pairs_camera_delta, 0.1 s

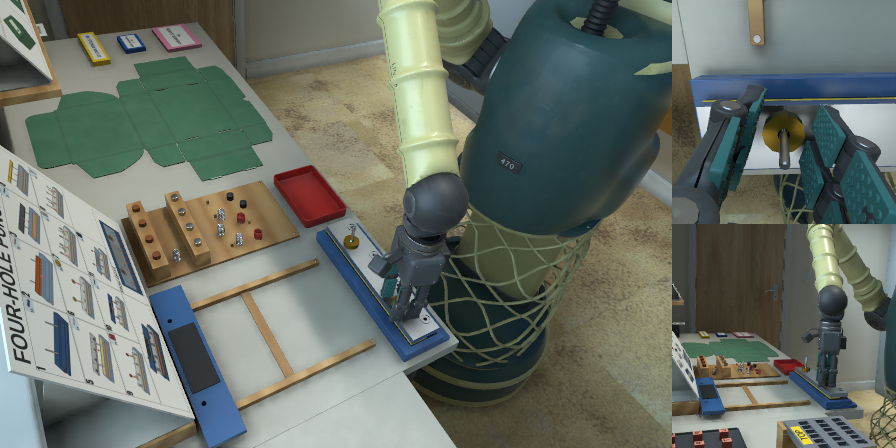R 110 128 863, -11 69 71, -22 -72 66, 38. Base. Camera 756, 11 -70 -70

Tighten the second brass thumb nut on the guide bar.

position x=+0 y=+0 z=+1 rotation rx=+2.7 ry=-18.6 rz=-19.3 | base forward=+0 left=+0 turn_left=+0.0
